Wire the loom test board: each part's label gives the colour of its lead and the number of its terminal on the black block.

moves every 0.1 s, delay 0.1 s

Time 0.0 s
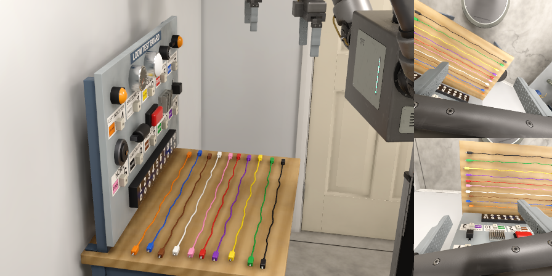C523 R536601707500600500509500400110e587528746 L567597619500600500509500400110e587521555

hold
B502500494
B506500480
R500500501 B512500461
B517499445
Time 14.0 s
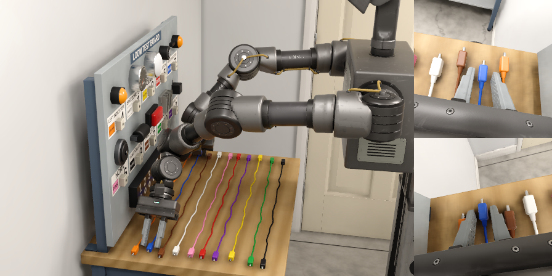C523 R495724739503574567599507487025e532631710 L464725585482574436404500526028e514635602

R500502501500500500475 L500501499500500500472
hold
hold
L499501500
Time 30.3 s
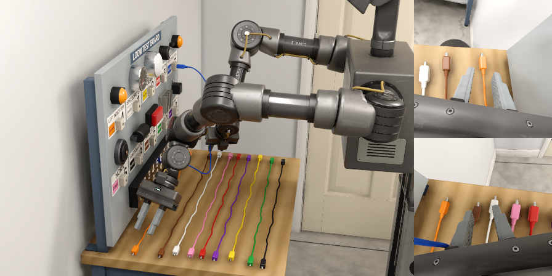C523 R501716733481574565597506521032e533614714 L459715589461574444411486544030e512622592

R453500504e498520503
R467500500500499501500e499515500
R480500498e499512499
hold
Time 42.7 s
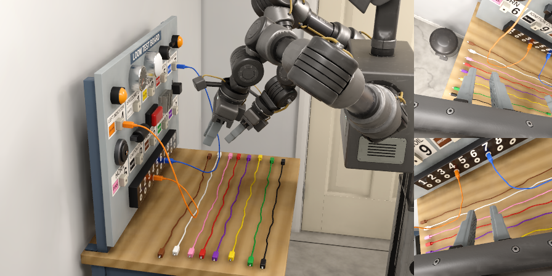C523 R520676663436574518542515589024e551574681 L502649577462592512494485599024e550579515

R516510573503537496500e493504517 L501566500496464498500
R516520571503536496500e485515521 L501564500495464501500
R516530567503535496500e479526524 L501562500494466503500
R515537564503533496500e477534527 L501559501492467504500e454516579
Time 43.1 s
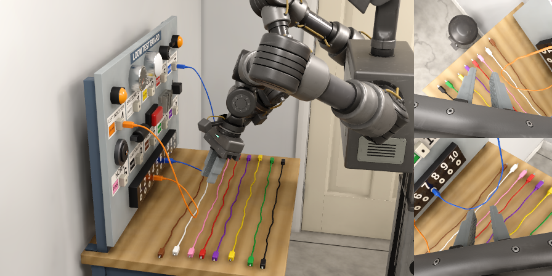C523 R526681691456576547580510559024e545579689 L503675577464592487448491585024e530583536

R514542560502533496500e477539530 L501558500490467505500e459525586
R513544555502532496500 L501556501488467506500e464538583
R512545546503533497500 L502556501487467505500e473546582
R509546534503532497500 L502553500486467504500e482548574
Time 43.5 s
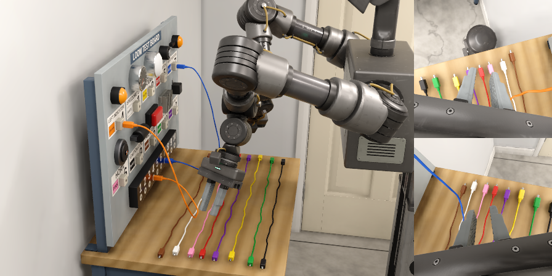C523 R531698715486576563598504518024e537595701 L503699577470586459416497554024e515597570

R501543522502528497500 L496544500487472503500e490547559
R489537513501519498500 L487533503489480502500e495541542
R473526508501511499500 L472520506492489502500
R458513508e497521501 L458509509
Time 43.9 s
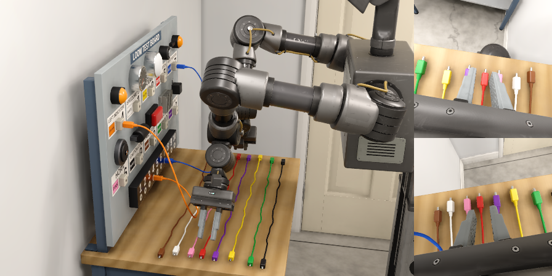C523 R529714723511574566599500484024e533611705 L500715577486576437403501522024e512614589

R449503510e498518503 L449502510498499501500
R446500512e498520501 L445499511
R454500510e498520496 L453499511
R468500507e499514496 L467500507
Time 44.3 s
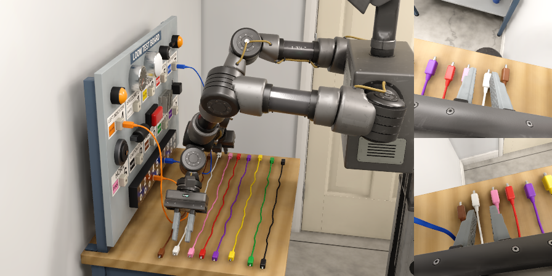C523 R510716727513574566598500481024e532620705 L480716581487574434402500520024e513620597

R483498502e499507499 L482499503
R494498500 L493499500
hold
hold
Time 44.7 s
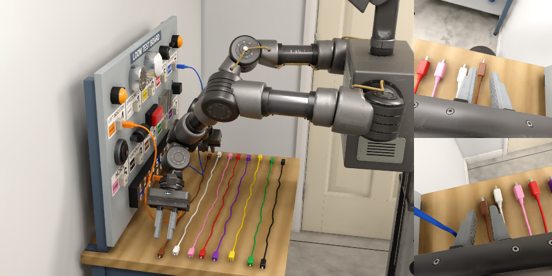C523 R503716728512574566598500482024e532622704 L473716583486574434402500520024e513622599

hold
hold
hold
R500502499 L501502501
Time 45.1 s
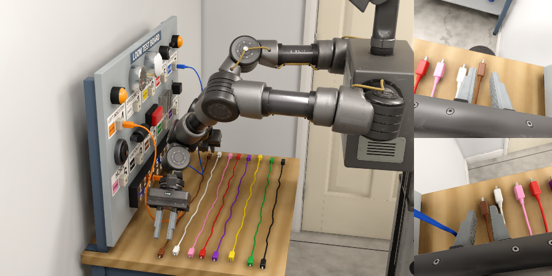C523 R503716728512574566598500482024e532622704 L473716583486574434402500521024e513622598

R500506498 L501506502
R500512501 L500511499
R500515506 L498514494500499500500
R501516510 L498515490
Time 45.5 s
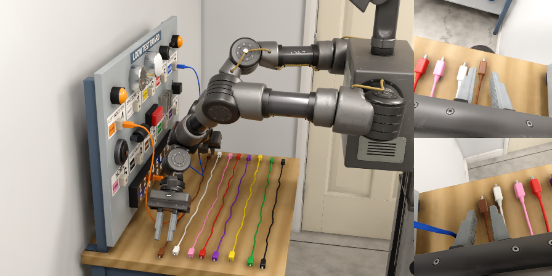C523 R503719729512574566598500482024e532626704 L473719583486574434402500521024e513626598

R502514511 L498515489
R502509509 L498509492
R502505506 L499505495
R501502502
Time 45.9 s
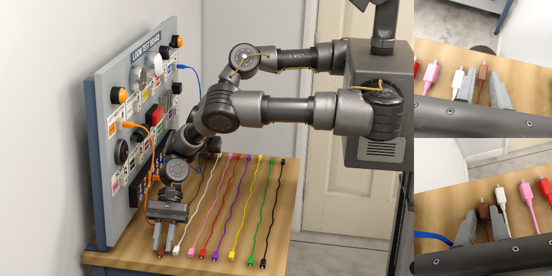C523 R504724732512574566598500482024e532629706 L472724579487574434402500520024e512629596

hold
R500501500500500500476 L500500500500500500476
hold
hold
